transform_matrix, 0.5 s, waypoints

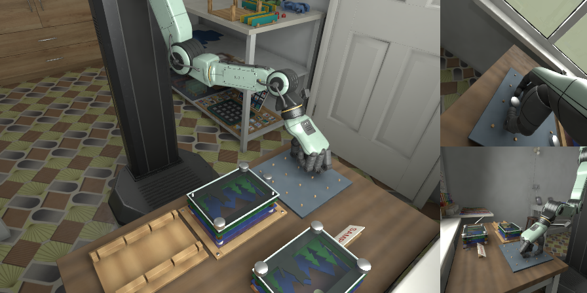R 669 194 726, 0 0 -100, 100 2 0, 18, tips 22 30 128, 23 82 130, 8 52 89, -13 49 79. Base. Camera 1057 -388 1304, -65 45 -61, 57 82 1
matrix: -0.022 1.000 0.002 0.669 1.000 0.022 0.002 0.194 0.002 0.002 -1.000 0.726; gripper: 0.018; thumb: 0.022 0.030 0.128; index: 0.023 0.082 0.130; middle: 0.008 0.052 0.089; ring: -0.013 0.049 0.079
base: 0.000 0.000 0.000

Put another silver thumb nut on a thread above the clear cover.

matrix: -0.022 1.000 0.004 0.669 1.000 0.022 0.003 0.194 0.003 0.004 -1.000 0.726; gripper: 0.008; thumb: 0.022 0.035 0.128; index: 0.024 0.073 0.130
